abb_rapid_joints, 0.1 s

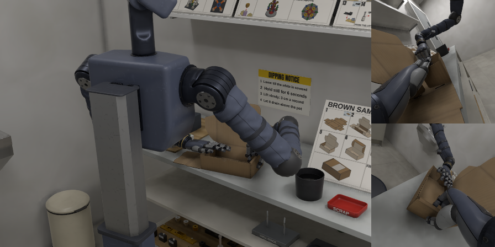R joints 23 35 -29 87 83 -76 -74, 475 -172 36, 3 15 -99, 0 99 15, 7, tips 15 28 125, 17 54 123, 6 46 59, -10 43 56, -22 41 51. L joints 28 24 -49 65 118 -60 -92, 460 14 -2, -11 -59 -80, -10 81 -58, 28, tips 51 -106 74, 26 -143 96, 4 -153 102, -18 -145 97, -40 -123 84. Torso joints 842. Base. Camera -1136 -871 878, 79 49 -36, 51 -86 -4
T_ROB_R: MoveAbsJ [22.7,34.5,-28.7,86.6,82.8,-75.5,-73.9], vmax, fine, tool0;
T_ROB_R: g_MoveTo 6.8;
T_ROB_R: Set_thumb [14.5,28.2,125.3];
T_ROB_R: Set_index [16.7,54.1,122.6];
T_ROB_R: Set_middle [6.2,45.8,59.4];
T_ROB_R: Set_ring [-9.8,42.8,55.8];
T_ROB_R: Set_little [-22.2,41.5,50.7];
T_ROB_L: MoveAbsJ [28.3,23.5,-49.1,65.1,118.4,-59.7,-91.9], vmax, fine, tool0;
T_ROB_L: g_MoveTo 27.6;
T_ROB_L: Set_thumb [50.8,-105.7,73.6];
T_ROB_L: Set_index [26.5,-143.1,96.4];
T_ROB_L: Set_middle [4.0,-153.5,101.8];
T_ROB_L: Set_ring [-17.9,-145.1,97.4];
T_ROB_L: Set_little [-40.2,-123.3,84.4];
Set_torso [842.5];
Set_base [0.0,0.0,0.0];

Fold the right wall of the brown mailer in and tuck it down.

T_ROB_R: MoveAbsJ [21.8,33.2,-29.6,82.2,83.1,-75.3,-77.2], vmax, fine, tool0;
T_ROB_R: g_MoveTo 0.0;
T_ROB_R: Set_thumb [16.0,42.5,121.9];
T_ROB_R: Set_index [16.6,53.7,122.8];
T_ROB_R: Set_middle [6.6,45.2,62.8];
T_ROB_R: Set_ring [-9.9,43.0,55.6];
T_ROB_R: Set_little [-21.3,41.5,51.0];
T_ROB_L: MoveAbsJ [28.9,22.1,-49.7,61.4,118.2,-60.8,-91.9], vmax, fine, tool0;
T_ROB_L: g_MoveTo 28.5;
T_ROB_L: Set_thumb [51.2,-105.0,74.6];
T_ROB_L: Set_index [26.6,-143.5,96.0];
T_ROB_L: Set_middle [4.1,-153.6,101.6];
T_ROB_L: Set_ring [-17.6,-145.2,97.0];
T_ROB_L: Set_little [-40.8,-121.7,86.1];
Set_torso [839.8];
Set_base [0.1,0.0,0.0];
